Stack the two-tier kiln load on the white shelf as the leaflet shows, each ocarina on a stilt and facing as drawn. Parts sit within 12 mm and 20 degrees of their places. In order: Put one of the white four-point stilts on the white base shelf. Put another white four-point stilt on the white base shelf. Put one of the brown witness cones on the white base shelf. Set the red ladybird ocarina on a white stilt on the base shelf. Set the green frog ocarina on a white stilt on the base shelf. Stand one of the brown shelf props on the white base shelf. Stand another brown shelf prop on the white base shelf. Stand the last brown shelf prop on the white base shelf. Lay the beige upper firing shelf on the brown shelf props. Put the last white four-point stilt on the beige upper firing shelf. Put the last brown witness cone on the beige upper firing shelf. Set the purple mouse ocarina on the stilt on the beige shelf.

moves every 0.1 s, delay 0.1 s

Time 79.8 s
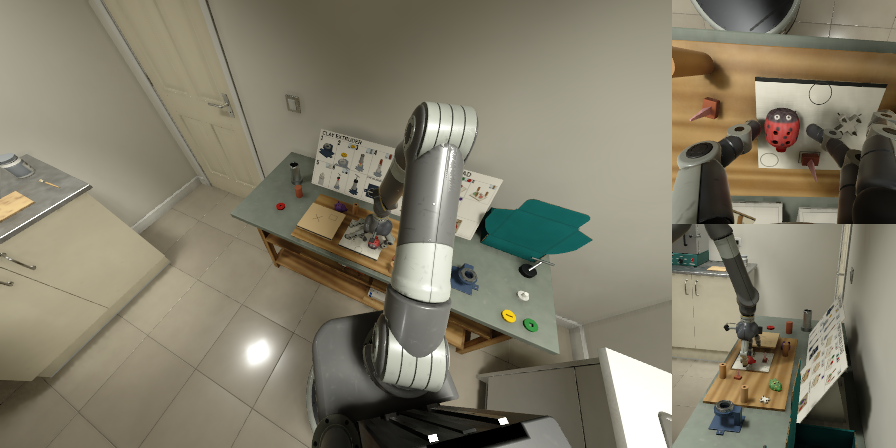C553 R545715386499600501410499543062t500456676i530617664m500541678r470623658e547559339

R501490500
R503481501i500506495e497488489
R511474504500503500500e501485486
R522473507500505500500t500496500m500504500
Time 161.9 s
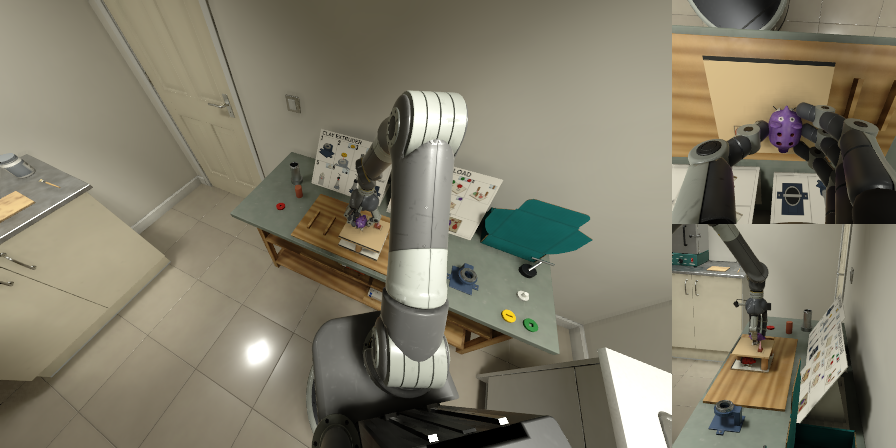C553 R531695399500600500409500542041t500469676i530524677m500533678r470526677e538552334

Rt500501500m500497500r500499500
Rt500499500m500501500r500501500
Rt500499500i500502500m500503500r500502500
Rt500497500i500503500m500504500r500504500
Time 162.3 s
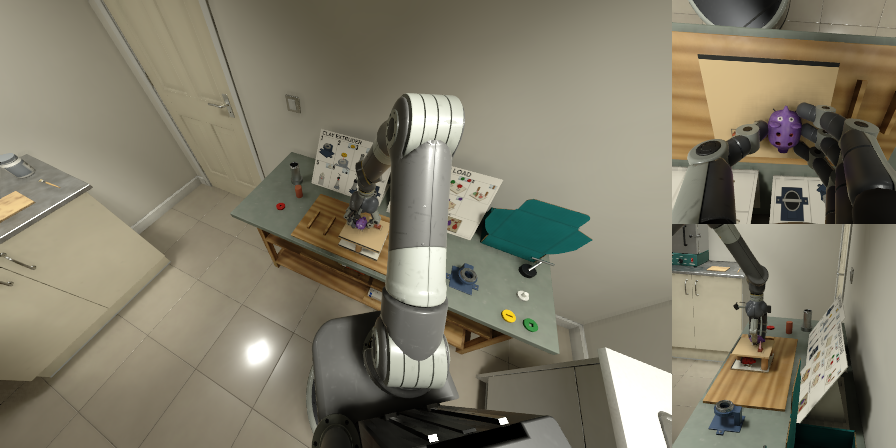C553 R531697399500600500409500542043t500467676i530525677m500533679r470526677e538553335

Rt500496500i500505500m500504500r500505500
Rt500489500i500515501m500510500r500513501
Rt500491500m500506500r500512501
Ri500511501
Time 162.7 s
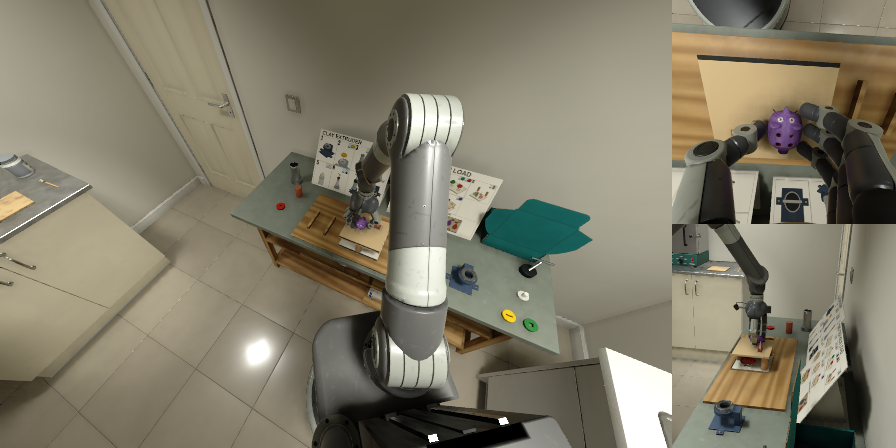C553 R531697399500600500409500543053t500463676i530531677m500539678r470532677e538554335

Ri500505500r500505500
hold
hold
hold
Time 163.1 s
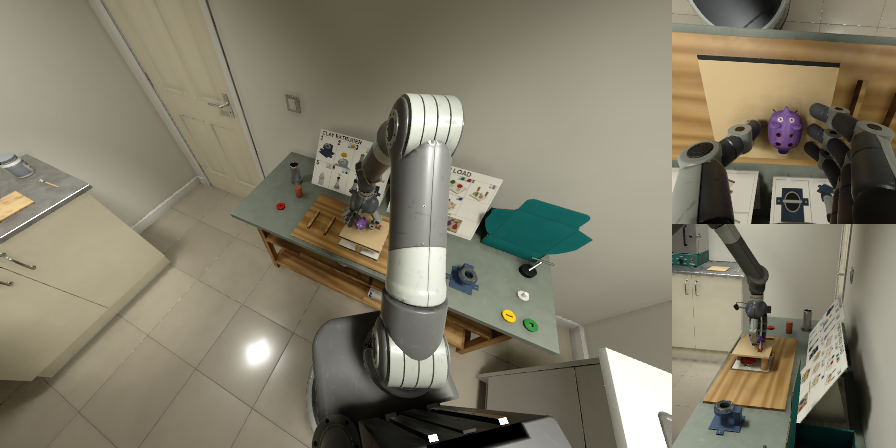C553 R531697399500600500410500543063t500456676i530542678m500542678r470542678e538554335

hold
R500491500
R500482499e497490490
R501474496e497485484
R500469493501500500500t500496500i500504500m500503500r500504500
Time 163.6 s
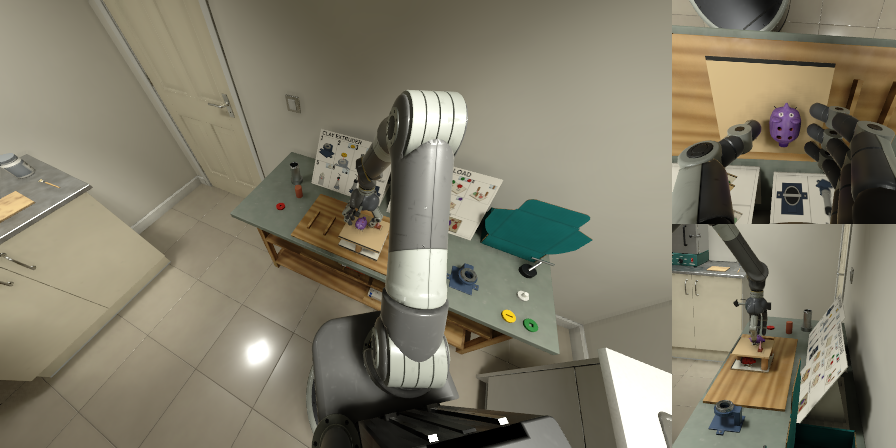C553 R531692399500600500410500543063t500456676i530542678m500542678r470542678e537551333

R501469486506500500500t500487500i500512500m500512500r500512500
R501472479512500501500t500479500i500520500m500520500r500520500
R501476475515500501500t500479500i500520500m500520500r500519500
R501479474516500500500
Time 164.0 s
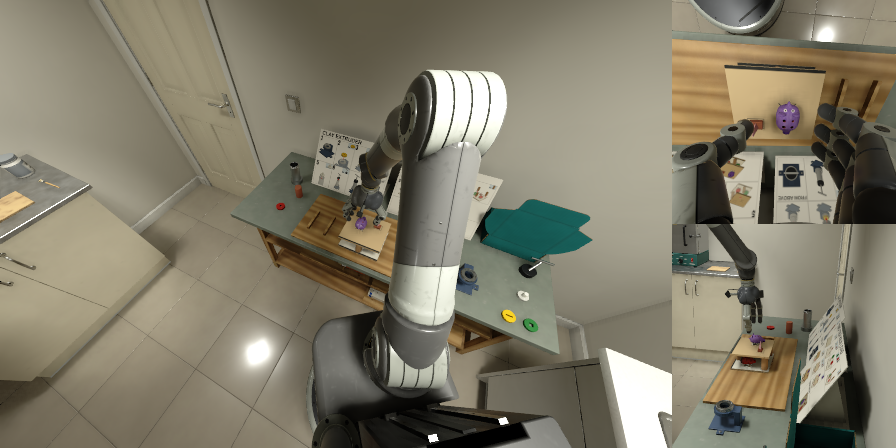C553 R531679392499599513410494542090t500443676i530556678m500557679r470557678e538540318

R501483477515500500500m500506499
R501485480512500501500
R501489486509500501500r500501500
R501493491506500500500
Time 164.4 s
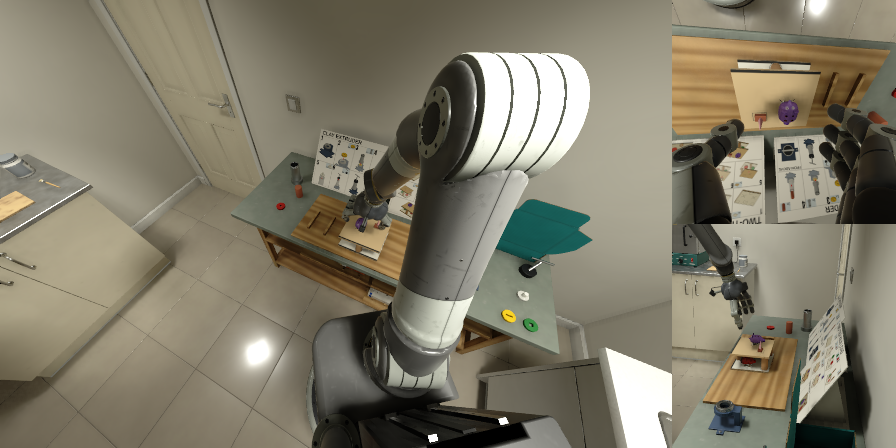C553 R532671383498594534410484540109t500433676i530565678m500565678r470565678e537531298

R500497496
hold
hold
hold
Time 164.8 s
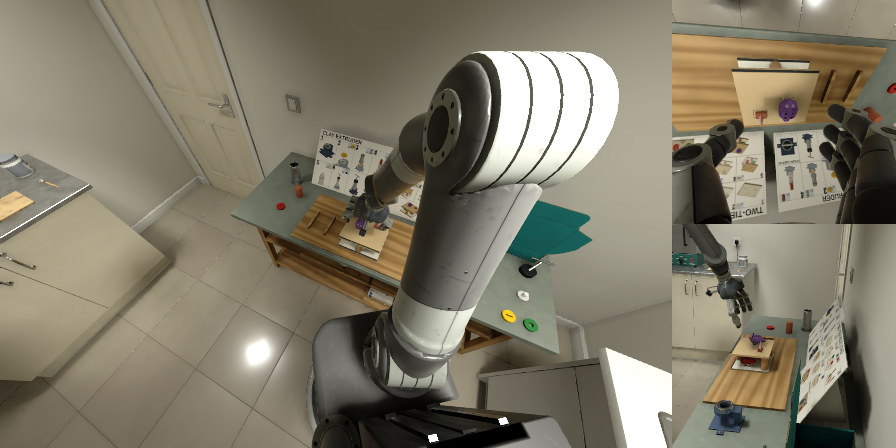C553 R532670381498593537410483539110t500432676i530565678m500566678r470565678e537529293

hold
hold
hold
hold
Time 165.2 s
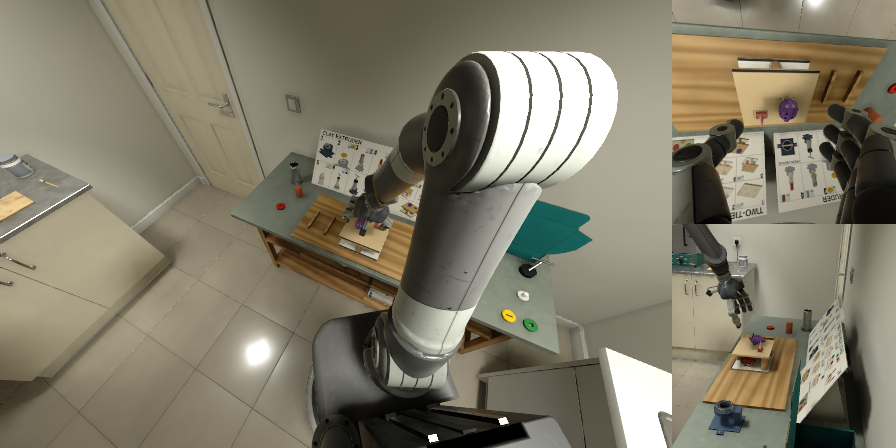C553 R532670381498593537410483539110t500432676i530565678m500566678r470565678e537529293

hold
hold
hold
hold
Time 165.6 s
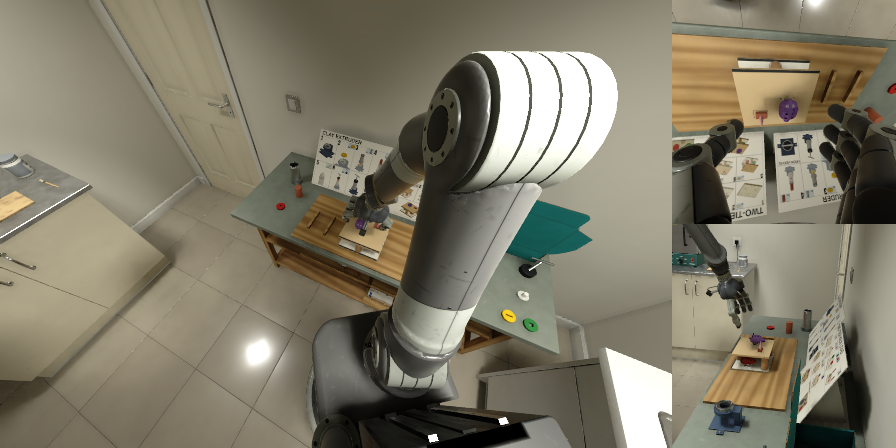C553 R532670381498593537410483539110t500432676i530565678m500566678r470565678e537529293

done
